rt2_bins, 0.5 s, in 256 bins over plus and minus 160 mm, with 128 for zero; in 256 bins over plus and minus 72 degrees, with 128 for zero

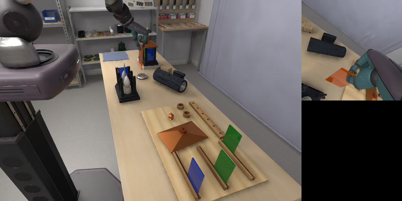R 385 394 314, 2 1 -100, 98 19 2, 0, tips 15 40 125, 16 55 126, 6 45 64, -10 42 58, -21 41 52. Base. Camera 367 -487 578, 7 82 -56, 100 -8 1

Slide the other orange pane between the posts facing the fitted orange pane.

0 85 190 108 129 128 127 255 128 128 128 128 128 128 128 128 128 128 128 128 128 128 128 128 128 128
